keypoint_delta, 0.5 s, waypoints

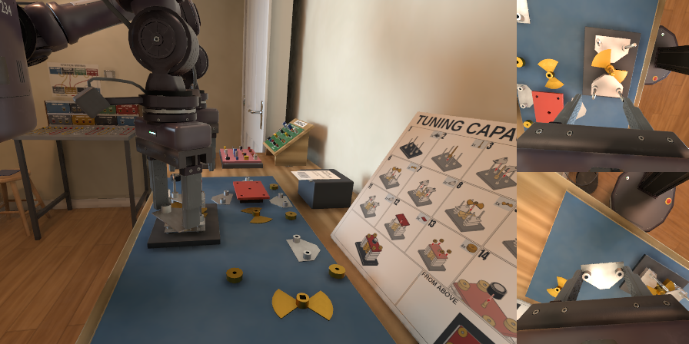R -108 164 359, 0 100 0, -72 0 70, 69. L -136 167 589, 0 100 0, -98 0 -19, 71. Base. Camera 1148, 1 29 96, 100 -4 0

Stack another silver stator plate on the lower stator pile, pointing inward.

R495496543510501524487500476 L613513512542501501458501501 B500500500
